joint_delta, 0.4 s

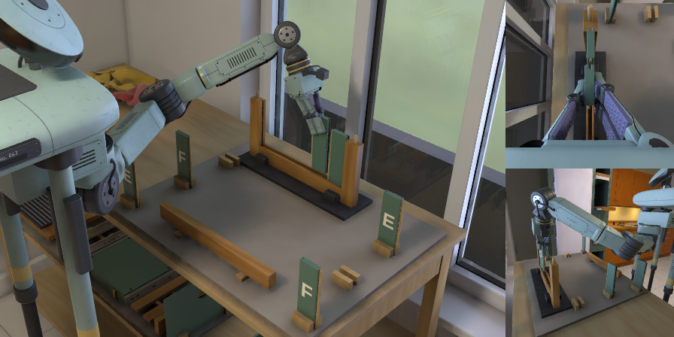R joints -29 94 63 69 73 96 45, 828 -152 207, 0 -50 -87, -100 1 -1, 11. Torso joints 601. Base. Camera -414 -1135 1036, 61 60 -52, 71 -71 1

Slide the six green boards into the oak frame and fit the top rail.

R497496502507502496497490
